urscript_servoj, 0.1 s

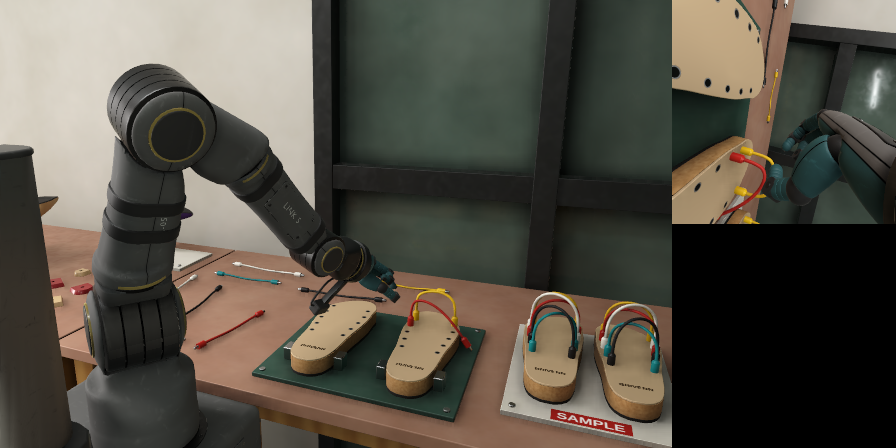R joints 127 20 96 141 -9 -20 -74, 436 -218 102, 40 -67 -63, 89 44 11, 12, tips 14 22 92, 14 58 95, 5 37 62. Torso joints 430. Base. Camera -409 -466 454, 89 38 -26, 39 -92 -1
servoj([2.2246, 0.3455, 1.6710, 2.4597, -0.1652, -0.3496, -1.2891])
rq_move(216)
set_thumb([0.014, 0.022, 0.092])
set_index([0.014, 0.058, 0.095])
set_middle([0.005, 0.037, 0.062])
set_torso([0.430])
set_base([0.000, 0.000, 0.0000])

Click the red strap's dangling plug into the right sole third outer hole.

servoj([2.2228, 0.3471, 1.6687, 2.4602, -0.1665, -0.3515, -1.2894])
rq_move(104)
set_thumb([0.015, -0.005, 0.105])
set_index([0.013, 0.084, 0.105])
set_base([0.000, 0.000, -0.0001])
